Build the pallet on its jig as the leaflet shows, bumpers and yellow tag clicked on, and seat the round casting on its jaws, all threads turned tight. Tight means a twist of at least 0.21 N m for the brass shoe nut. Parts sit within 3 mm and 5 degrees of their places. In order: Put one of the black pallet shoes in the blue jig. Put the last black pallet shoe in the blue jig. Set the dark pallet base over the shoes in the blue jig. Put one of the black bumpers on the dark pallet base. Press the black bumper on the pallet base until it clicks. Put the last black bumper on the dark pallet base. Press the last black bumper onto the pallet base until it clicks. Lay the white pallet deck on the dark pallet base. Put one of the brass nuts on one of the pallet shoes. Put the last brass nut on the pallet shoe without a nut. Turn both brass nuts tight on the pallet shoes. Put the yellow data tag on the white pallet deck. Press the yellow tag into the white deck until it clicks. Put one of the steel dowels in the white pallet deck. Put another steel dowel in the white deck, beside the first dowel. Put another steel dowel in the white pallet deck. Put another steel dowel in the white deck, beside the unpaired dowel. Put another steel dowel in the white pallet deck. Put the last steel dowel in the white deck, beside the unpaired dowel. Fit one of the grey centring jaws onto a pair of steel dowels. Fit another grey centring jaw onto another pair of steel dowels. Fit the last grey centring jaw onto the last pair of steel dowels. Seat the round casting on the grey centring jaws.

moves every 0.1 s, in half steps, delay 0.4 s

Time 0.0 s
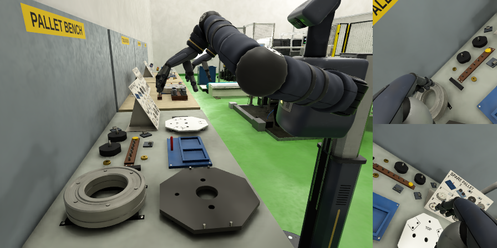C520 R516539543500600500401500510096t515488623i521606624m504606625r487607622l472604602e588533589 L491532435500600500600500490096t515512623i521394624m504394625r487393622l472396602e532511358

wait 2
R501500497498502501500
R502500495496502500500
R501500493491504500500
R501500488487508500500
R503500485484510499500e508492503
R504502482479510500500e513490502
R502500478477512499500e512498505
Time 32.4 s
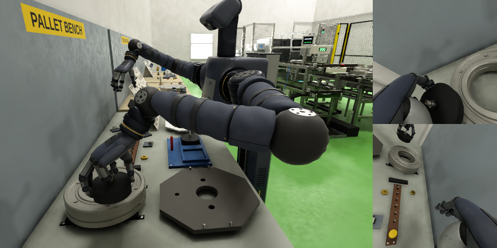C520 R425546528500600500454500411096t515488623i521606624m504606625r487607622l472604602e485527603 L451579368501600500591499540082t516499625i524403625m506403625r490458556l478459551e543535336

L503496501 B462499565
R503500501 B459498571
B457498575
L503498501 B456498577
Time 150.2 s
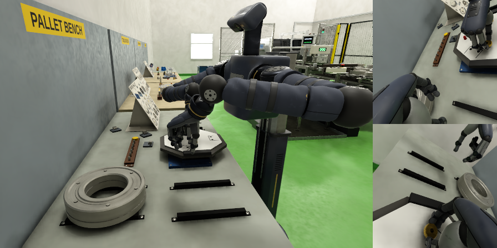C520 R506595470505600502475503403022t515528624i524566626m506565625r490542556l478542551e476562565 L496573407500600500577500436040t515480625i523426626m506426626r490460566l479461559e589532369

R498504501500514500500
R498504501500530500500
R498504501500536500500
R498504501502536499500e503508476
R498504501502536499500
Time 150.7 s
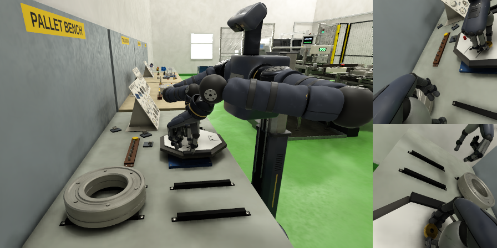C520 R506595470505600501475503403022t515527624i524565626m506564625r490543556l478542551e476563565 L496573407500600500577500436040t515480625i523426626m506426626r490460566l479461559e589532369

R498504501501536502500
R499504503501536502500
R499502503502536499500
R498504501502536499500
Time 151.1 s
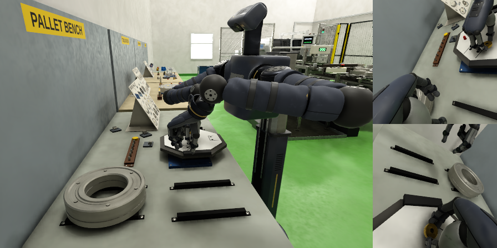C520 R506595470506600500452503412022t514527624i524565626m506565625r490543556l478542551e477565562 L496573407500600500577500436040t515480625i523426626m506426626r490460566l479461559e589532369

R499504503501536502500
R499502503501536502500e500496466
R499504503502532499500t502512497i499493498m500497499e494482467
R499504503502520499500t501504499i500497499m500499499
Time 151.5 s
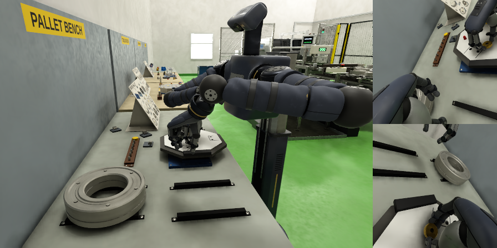C520 R506595470505600499431503428022t514528624i524566626m506565625r490543556l478542551e479568555 L496573407500600500577500436040t515480625i523426626m506426626r490460566l479461559e589532369

Rt500499500i500501500m500501500
Rt500498500i500502500m500502500
Rt500497500i499503500m500503500
Rt500496500i499504500m500504500
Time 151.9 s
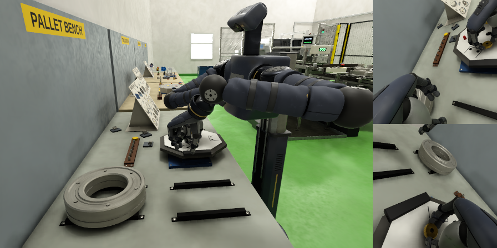C520 R506595470505600497415503448022t514528624i524566626m506565625r490543556l478542551e479568548 L496573407500600500577500436040t515480625i523426626m506426626r490460566l479461559e589532369

Rt500494500i500507500m500507500r500498504l501498503
Ri500505500r500499503l501497504
Rt501497500r500498507l500499504
Rt501499500r500500504l500499502
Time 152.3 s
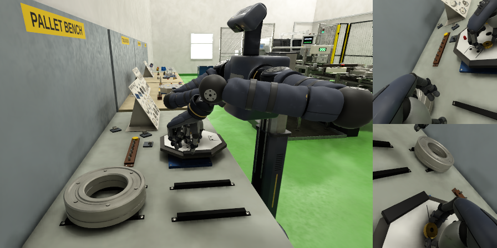C520 R506596471505600498413503451027t514525624i524568626m506567625r490543556l478542551e479568547 L496573407500600500577500436040t515480625i523426626m506426626r490460566l479461559e589532369

Rr500500504l500500502
Rr500500502
Rr500500502l500500502
Rr500500502
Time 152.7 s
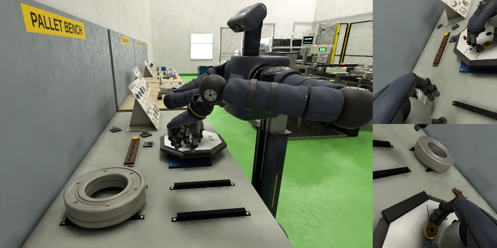C520 R506596471505600498413503451039t514520624i524574626m506573625r490541560l478540554e479568548 L496573407500600500577500436040t515480625i523426626m506426626r490460566l479461559e589532369

Rr500500502l501500502
R500498500
R500492500r500499501e494484497
R500484500l500500501e489472492
R500478500e489472492
R500476500l500499501e489472492
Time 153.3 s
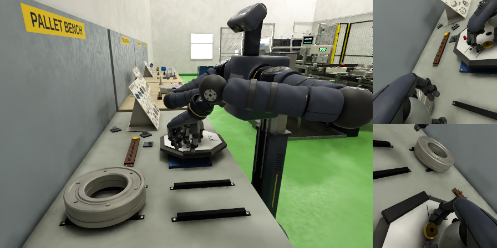C520 R506596471505600498413503451039t515519624i524574626m506574625r490541565l478540558e479568547 L496573407500600500577500436040t515480625i523426626m506426626r490460566l479461559e589532369

Re491474496
R500496500
R500498500e496488497
hold
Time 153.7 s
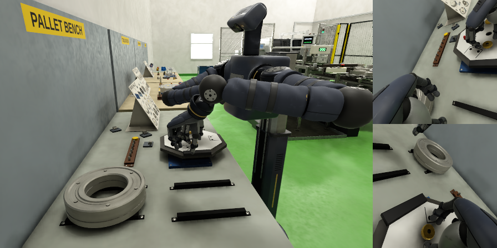C520 R506592471505600498413503451039t515519624i524574626m506574625r490540566l478540559e477564546 L496573407500600500577500436040t515480625i523426626m506426626r490460566l479461559e589532369

hold
hold
R500496500 L500496500
R500486500e500486500 L500486500e500486500
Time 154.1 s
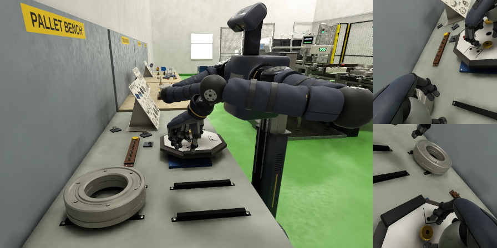C520 R506591471505600498413503451039t515519624i524574626m506574625r490540566l478539560e476559546 L496573407500600500577500436040t515480625i523426626m506426626r490460566l479461559e589532369

R500472500e500470500 L500472500e500468500
R501458502e499460498 L501458502e500460500
R501454502e499460498 L501454502e500464500
R500456500e501460497 L501456502e498464501
R500460500e502460499 L500460500e500462500
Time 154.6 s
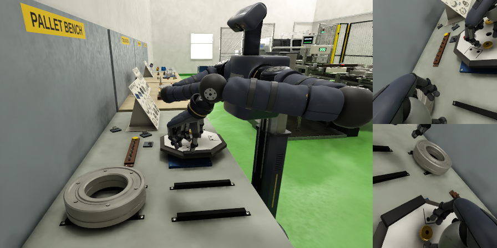C520 R506589471505600498413503451039t515519624i524574626m506574625r490540566l478539560e476558546 L496572407500600500577500436040t515480625i523426626m506426626r490460566l479461559e589531369

R500460500e500460500 L500458500e500458500
R500460500e500460500 L500460500e500460500
R501462502e500460500 L500462500e500460500
R501462502e500462500 L500464500e500460500
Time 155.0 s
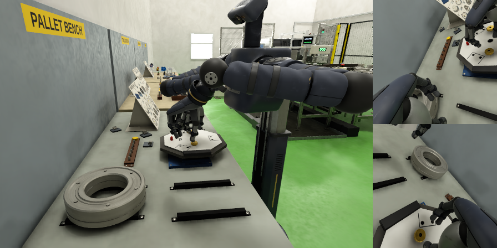C520 R506580471505600498413503451039t515519624i524574626m506574625r490540566l478539560e476549545 L496562407500600500577500436040t515480625i523426626m506426626r490460566l479461559e589522369

R500464500e500464500 L500462500e500462500
R500464500e502464499 L500464500e500464500
R500468500e501464502 L500468500e500464500
R500476500e502468504 L501476502e502464499
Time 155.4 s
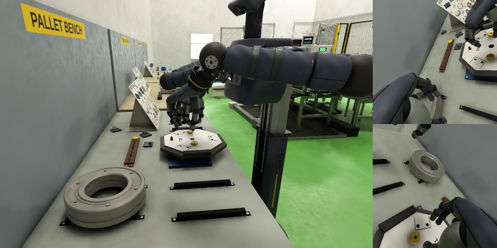C520 R506571471505600498413503451039t515519624i524574626m506574625r490540566l478539560e476540545 L496553407500600500577500436040t515480625i523426626m506426626r490460566l479461559e589513369

hold
hold
hold
hold
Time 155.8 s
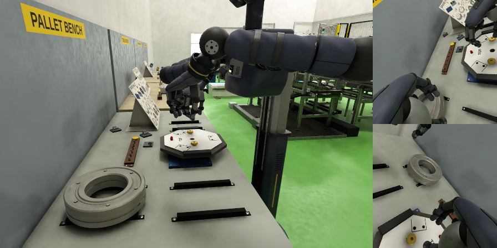C520 R506563471505600498413503451039t515519624i524574626m506574625r490540566l478539560e476532545 L496545407500600500577500436040t515480625i523426626m506426626r490460566l479461559e589505369

hold
B499500499
L500498500 B492500489
B478501471
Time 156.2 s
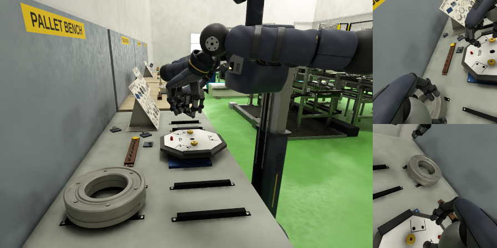C520 R506562471505600498413503451039t515519624i524574626m506574625r490540566l478539560e476530546 L496544407500600500577500436040t515480625i523426626m506426626r490460566l479461559e589503369

R505496504 L503496505 B466501454
R509494509 B460502447
R508496507499502503500 B460502448
B467501459
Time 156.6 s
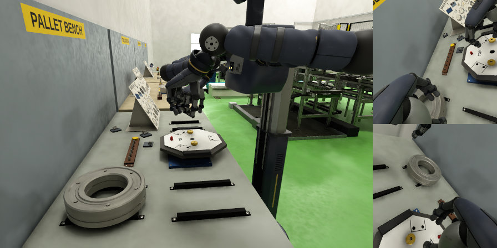C520 R506562471505600498413503452039t515519624i524574626m506574625r490540566l478539560e478530547 L496545408500600500576500435040t515480625i523426626m506426626r490460566l479461559e589503369

B481500478
L491506491
R490504494501498497500 L489506492
hold
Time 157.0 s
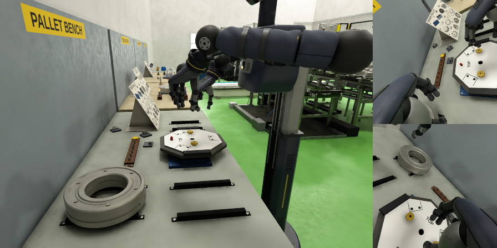C520 R518561488504600497406502466039t515519624i524574626m506574625r490540566l478539560e500530566 L498544426500600500565500424040t515480625i523426626m506426626r490460566l479461559e583503373

hold
hold
L505498502
hold
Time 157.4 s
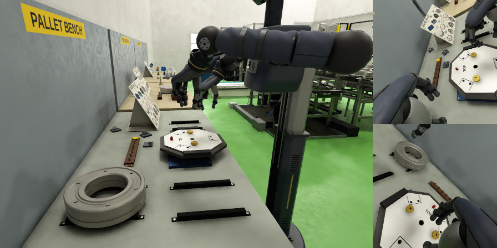C520 R522562490504600497405503469039t515519624i524574626m506574625r490540566l478539560e507530570 L499544430500600500562500422040t515480625i523426626m506426626r490460566l479461559e582503374

hold
hold
hold
R495500507500490500500t500499500m500501500e495482521
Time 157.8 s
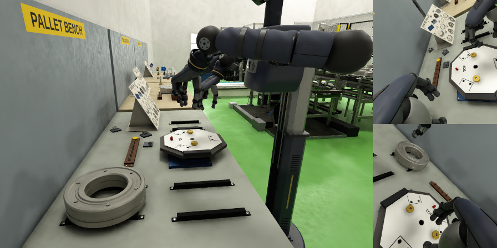C520 R522562490504600497405503469039t515519624i524574626m506574625r490540566l478539560e507530570 L500544430500600500562500422040t515480625i523426626m506426626r490460566l479461559e582503374

R486500512498478501500i500501500e495474546
R478502518499464503500e497474572
R475504525499450503500e506478589 L497502504t500501500m500499500
R473506526498444501500 L493504508500498500500
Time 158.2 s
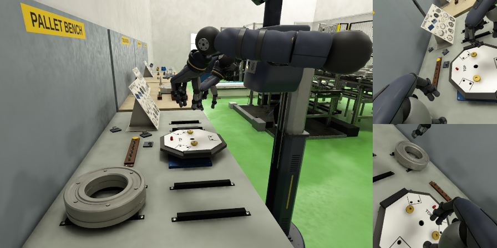C520 R522562490504600497405503469039t515519624i524574626m506574625r490540566l478539560e507530570 L499544430500600500562500422040t515480625i523426626m506426626r490460566l479461559e582503374

R475508522496444502500 L485510515500494500500
R478510518496444502500 L471522527500488500500
R479510516498444501500 L458536540500480500500
R481512515498444501500 L453552552500470500500
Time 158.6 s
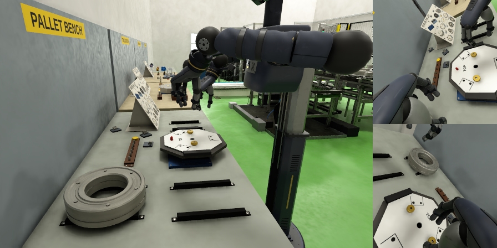C520 R517563494504600498416502445041t515519624i524575626m506575625r490540566l478539560e507524584 L499544430500600500562500422040t515480625i523426626m506426626r490460566l479461559e582503374

R481514515498444501500 L457562563500462500500
R483516516497444504500 L470570572498456501500
R487516514497444504500 L487576575498452501500
R488518511498444501500 L506578571501450502500
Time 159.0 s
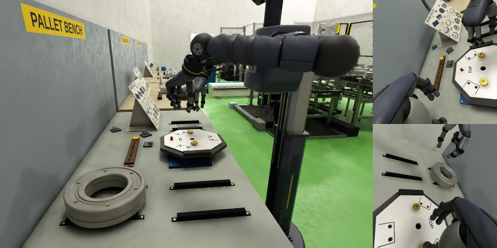C520 R513564498503600498447500415041t515519624i524575626m506575625r490540566l478539560e511521600 L493549436500600500569500428041t515481625i523426626m507425626r490460566l479461559e575505375

R487518509498444501500 L522578568501450502500
R489520508499442503500 L540576563499452503500
R491520509501442502500 L554570555498456501500
R493520508501442502500 L563560546500462500500e476558535
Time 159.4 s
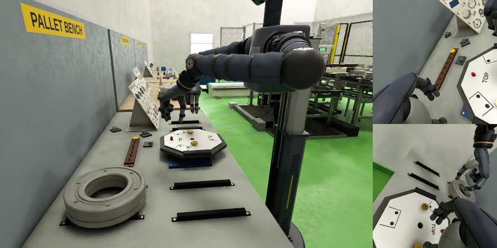C520 R509568501502600498487499401041t515519624i524575626m506575625r490540566l478539560e513518606 L486564450501600500588499453041t515481625i523426626m507425626r490460566l479461559e561513380

R492522506499444503500 L564550536501470502500
R494524505499444503500 L555536523500478500500
R496526505501442502500e486510456 L541524513500486500500
R495526503501442502500e484504452 L522512507
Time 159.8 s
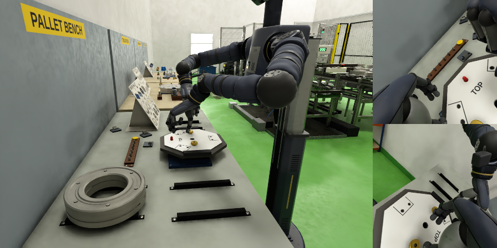C520 R506572503502600499530498405041t515519624i524575626m506575625r490540566l478539560e512520603 L494581464501600500599499487041t515481625i523426626m507425626r490460566l479461559e552527387

R495528503501444502500 L508506503
R495530503501444502500 L502502499499500498500
R496532502501444502500
R499534503500448500500
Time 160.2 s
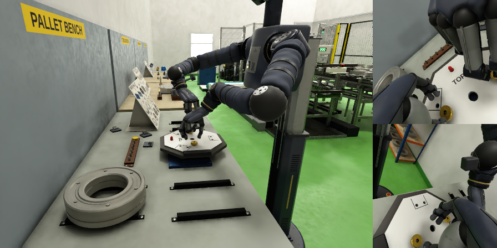C520 R505578505501600499567499426041t515519624i524575626m506575625r490540566l478539560e510523595 L505589470500600500600500505041t515481625i523426626m507425626r490460566l479461559e551536392

R499534503500454500500
R498524501501468502500
R500512500501484502500
R500504500
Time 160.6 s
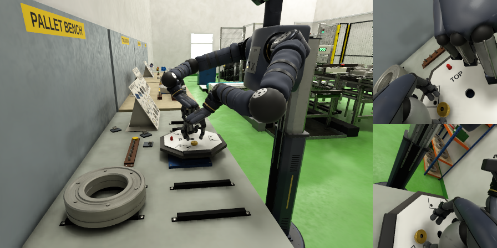C520 R504584505500600500592500461041t515519624i524575626m506575625r490540566l478539560e507526583 L507590470500600500600500506041t515481625i523426626m507425626r490460566l479461559e551537393

hold
R500500500
hold
R500502500
